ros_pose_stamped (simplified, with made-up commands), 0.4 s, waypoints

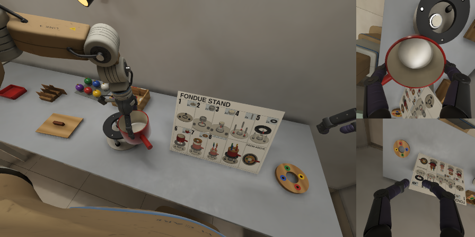R 388 -241 1193, 24 0 -97, -33 94 -8, 27, tips 0 -22 146, 0 22 147. L 373 313 996, 0 0 -100, 91 41 0, 111, tips 0 64 147, 0 -64 147. Base. Camera 89 26 1465, 60 21 -77, 33 -94 0
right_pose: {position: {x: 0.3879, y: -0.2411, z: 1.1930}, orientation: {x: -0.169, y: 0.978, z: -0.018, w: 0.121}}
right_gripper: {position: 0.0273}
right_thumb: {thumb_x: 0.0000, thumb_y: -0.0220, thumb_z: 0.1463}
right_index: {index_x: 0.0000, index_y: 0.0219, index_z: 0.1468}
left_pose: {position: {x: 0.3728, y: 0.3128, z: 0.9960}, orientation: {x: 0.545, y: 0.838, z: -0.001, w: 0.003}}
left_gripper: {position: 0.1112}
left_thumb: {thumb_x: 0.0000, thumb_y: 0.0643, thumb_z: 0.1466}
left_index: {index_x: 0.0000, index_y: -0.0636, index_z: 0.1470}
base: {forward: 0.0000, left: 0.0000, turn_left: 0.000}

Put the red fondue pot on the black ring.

right_pose: {position: {x: 0.3877, y: -0.2405, z: 1.1930}, orientation: {x: -0.169, y: 0.978, z: -0.018, w: 0.121}}
right_index: {index_x: 0.0000, index_y: 0.0218, index_z: 0.1468}
left_pose: {position: {x: 0.3984, y: 0.3970, z: 1.0072}, orientation: {x: 0.279, y: 0.960, z: 0.001, w: 0.003}}
left_gripper: {position: 0.0962}
left_thumb: {thumb_x: 0.0000, thumb_y: 0.0333, thumb_z: 0.1483}
left_index: {index_x: 0.0000, index_y: -0.0162, index_z: 0.1454}
base: {forward: 0.0000, left: -0.0001, turn_left: 0.000}
